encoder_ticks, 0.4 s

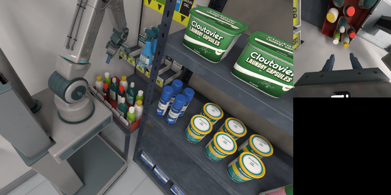R joints -3 27 18 120 18 38 -113, 437 197 373, -15 30 -94, -89 -46 0, 49. Torso joints 598. Base. Camera -127 -469 1000, 58 34 -75, 63 -77 14
2015,2360,2248,3408,2258,2484,758,49,598,0,0,2048

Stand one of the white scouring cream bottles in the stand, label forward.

1998,2527,2303,3432,2261,2329,684,49,598,0,0,2048
